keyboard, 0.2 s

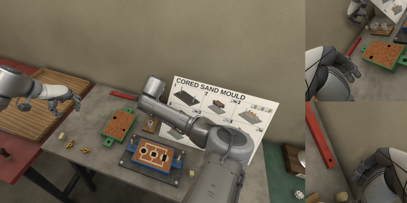R 73 628 589, 33 94 4, -13 0 99, 35, tips 14 25 134, 26 76 136, 7 76 136, -11 44 71. L -303 540 423, 0 100 0, -75 0 -66, 48, tips 13 -19 134, 26 -83 136, 7 -83 135, -11 -44 71. Base. Camera 707, 5 73 68, 100 -7 0

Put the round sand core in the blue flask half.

R> d1 f3 w4 e2 x1 L> x1
